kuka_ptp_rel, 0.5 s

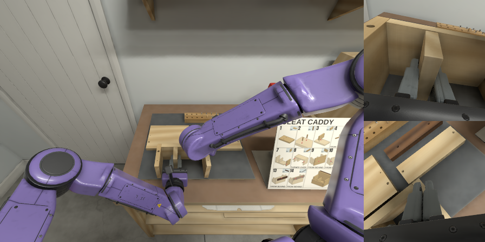R joints 148 25 36 132 -70 -83 -22, 450 -219 152, 46 -45 -76, -71 -71 0, 6. L joints 93 -2 51 109 -142 -108 -17, 478 -91 55, 94 -26 -21, -26 -96 0, 22. Torso joints 744. Base. Head -15 43. Camera 130 -22 616, 70 -19 -68, -27 -96 0

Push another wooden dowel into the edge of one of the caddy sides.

R: PTP_REL {A1 -1.11, A2 -0.60, A3 -0.48, A4 -0.10, A5 -1.37, A6 0.67, A7 0.94}
R: GRIP(0.0)
L: GRIP(0.0)
